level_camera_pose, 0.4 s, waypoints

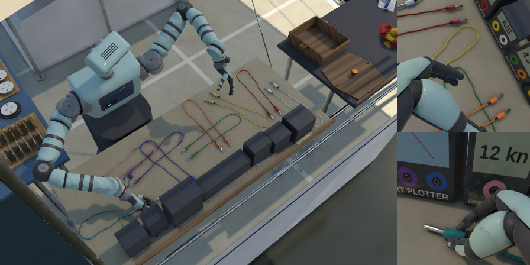R -275 1617 659, 58 76 30, 47 0 -88, 2, tips 13 29 104, 13 51 104, 6 37 53. L 82 1409 1138, -18 50 -85, -65 -71 -28, 81, tips 13 10 103, 18 -89 104, 3 -90 105. Base. Camera 1628, -3 84 54, 100 3 0
R431904415558576530547500412002t500500500i500500500m500500500 L520852535482550415435429472081t500500500i500500500m500500500 B500500500

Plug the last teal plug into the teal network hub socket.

R431905415558576530547500412000t500508498i501494498
